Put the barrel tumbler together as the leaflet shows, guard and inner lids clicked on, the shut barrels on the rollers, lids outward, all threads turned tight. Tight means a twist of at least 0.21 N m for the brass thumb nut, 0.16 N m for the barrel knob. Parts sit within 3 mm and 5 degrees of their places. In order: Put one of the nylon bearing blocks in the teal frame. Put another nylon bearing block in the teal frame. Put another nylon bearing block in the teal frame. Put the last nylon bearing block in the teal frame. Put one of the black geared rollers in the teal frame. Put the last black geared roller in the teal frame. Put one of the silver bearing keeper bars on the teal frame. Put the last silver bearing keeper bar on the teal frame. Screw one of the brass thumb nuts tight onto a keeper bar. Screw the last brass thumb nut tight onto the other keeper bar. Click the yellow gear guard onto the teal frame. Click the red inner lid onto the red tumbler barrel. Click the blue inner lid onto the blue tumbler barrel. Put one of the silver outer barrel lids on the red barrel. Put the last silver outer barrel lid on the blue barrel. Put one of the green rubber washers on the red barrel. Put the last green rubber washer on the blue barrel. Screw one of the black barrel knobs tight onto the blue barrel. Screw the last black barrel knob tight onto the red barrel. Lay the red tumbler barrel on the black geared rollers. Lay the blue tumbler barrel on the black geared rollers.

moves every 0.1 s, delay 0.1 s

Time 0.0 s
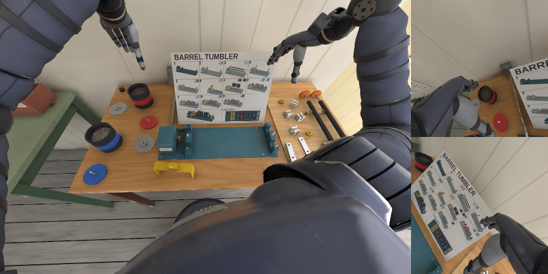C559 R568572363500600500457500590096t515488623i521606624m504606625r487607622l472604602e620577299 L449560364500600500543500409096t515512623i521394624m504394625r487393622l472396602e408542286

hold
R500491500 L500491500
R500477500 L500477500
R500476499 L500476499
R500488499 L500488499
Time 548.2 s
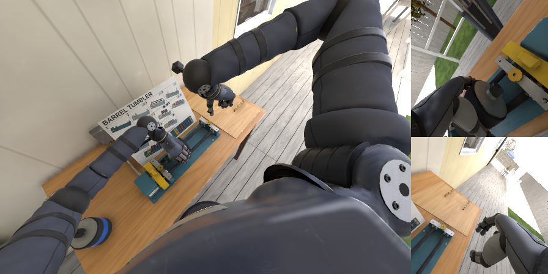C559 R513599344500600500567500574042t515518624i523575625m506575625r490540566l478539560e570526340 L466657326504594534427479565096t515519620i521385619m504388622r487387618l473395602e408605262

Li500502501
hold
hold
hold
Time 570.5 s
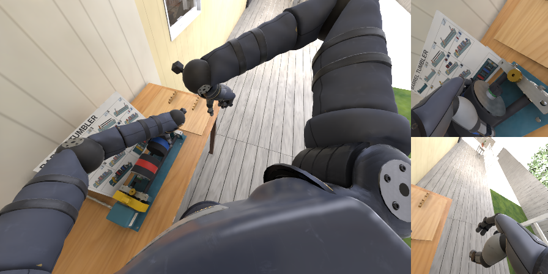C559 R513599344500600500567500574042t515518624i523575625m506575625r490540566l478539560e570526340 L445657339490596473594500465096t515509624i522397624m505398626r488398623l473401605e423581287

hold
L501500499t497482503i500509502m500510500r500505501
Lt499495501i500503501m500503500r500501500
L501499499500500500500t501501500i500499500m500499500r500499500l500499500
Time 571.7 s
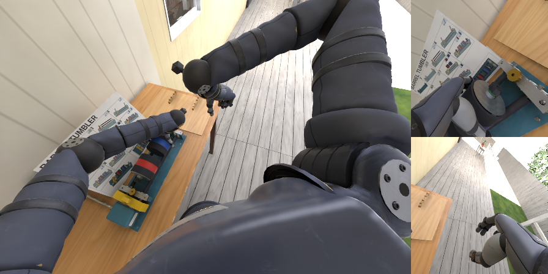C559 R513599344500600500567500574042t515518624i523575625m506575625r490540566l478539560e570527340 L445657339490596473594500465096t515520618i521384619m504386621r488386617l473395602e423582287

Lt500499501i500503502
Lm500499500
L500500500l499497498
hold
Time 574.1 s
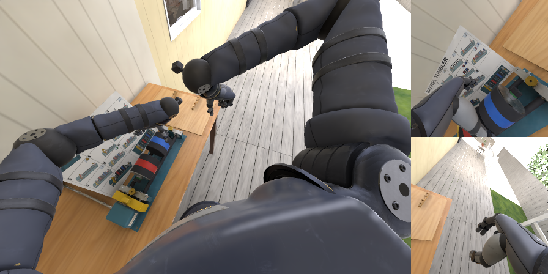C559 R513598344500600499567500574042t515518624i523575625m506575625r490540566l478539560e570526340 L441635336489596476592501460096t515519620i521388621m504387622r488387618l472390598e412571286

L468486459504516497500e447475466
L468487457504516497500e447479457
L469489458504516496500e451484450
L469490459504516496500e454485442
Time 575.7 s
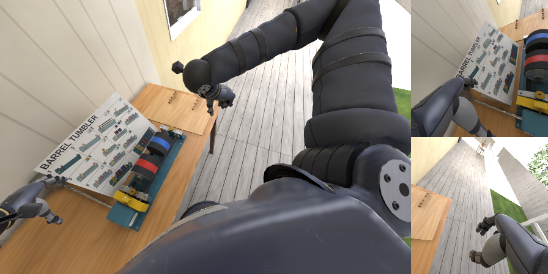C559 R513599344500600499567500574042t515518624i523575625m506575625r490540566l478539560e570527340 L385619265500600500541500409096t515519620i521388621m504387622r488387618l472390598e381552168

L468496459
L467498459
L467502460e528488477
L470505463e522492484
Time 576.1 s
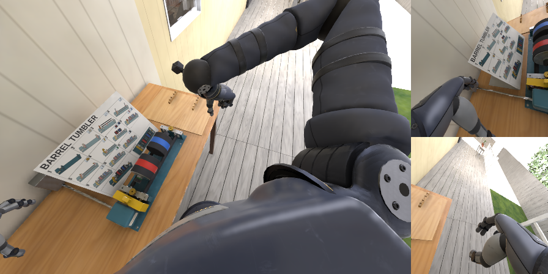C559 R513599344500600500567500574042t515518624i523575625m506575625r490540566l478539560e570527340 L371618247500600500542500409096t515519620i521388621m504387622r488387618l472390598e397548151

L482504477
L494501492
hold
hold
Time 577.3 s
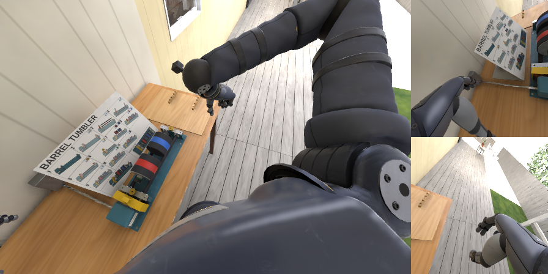C559 R513598344500600500567500574042t515518624i523575625m506575625r490540566l478539560e570526340 L365619239500600500542500409096t515519620i521388621m504387622r488387618l472390598e403546147

hold
hold
hold
hold
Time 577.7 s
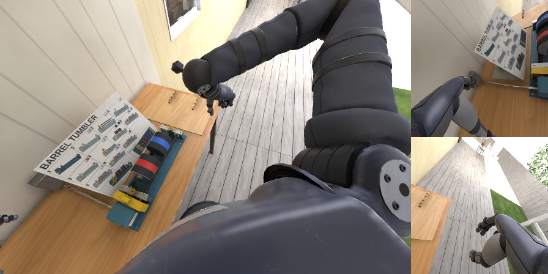C559 R513598344500600500567500574042t515518624i523575625m506575625r490540566l478539560e570526340 L365619239500600500542500409096t515519620i521388621m504387622r488387618l472390598e403546147

hold
hold
hold
hold
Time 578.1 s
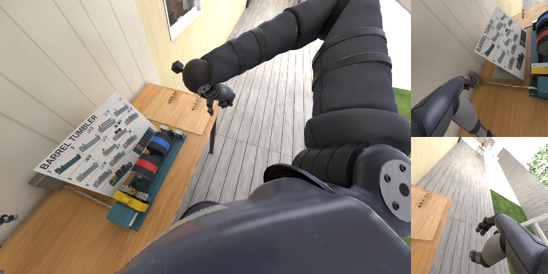C559 R513598344500600500567500574042t515518624i523575625m506575625r490540566l478539560e570526340 L365619239500600500542500409096t515519620i521388621m504387622r488387618l472390598e403546147

done
